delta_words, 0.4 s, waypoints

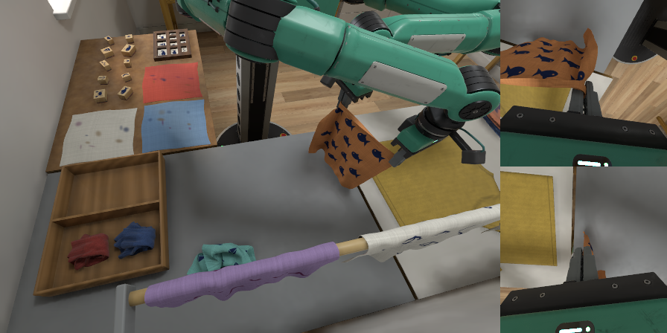R 376 472 315, -1 100 0, -89 -1 -46, 2. L 279 472 501, 12 99 6, -38 -1 93, 3. Base. Camera 719, 2 85 52, 100 -3 0

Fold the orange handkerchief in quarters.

R left 23 down 22 near 9 tipright 1 close 2 L left 20 down 22 near 8 tipnear 1 tipleft 1 close 2
